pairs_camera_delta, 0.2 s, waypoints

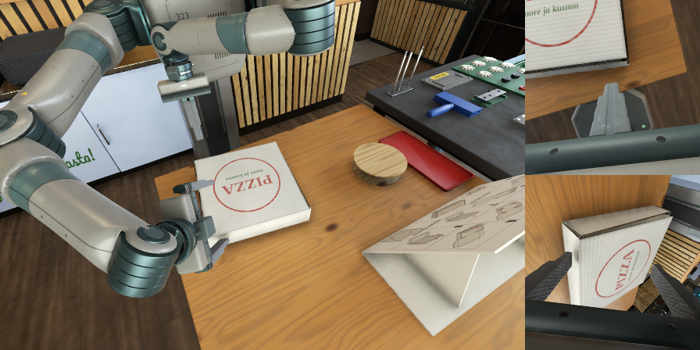R -108 87 576, 17 -8 98, -25 -97 -4, 128. L -192 -120 759, 13 82 55, -95 26 -16, 0. Base. Camera 571, -6 -69 -72

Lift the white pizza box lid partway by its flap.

R: position x=-2 y=-1 z=+6 rotation rx=-1.0 ry=+0.5 rz=+0.3 | L: position x=+8 y=+34 z=+14 rotation rx=-1.2 ry=+0.8 rz=+0.0 | base forward=+0 left=+0 turn_left=+0.0
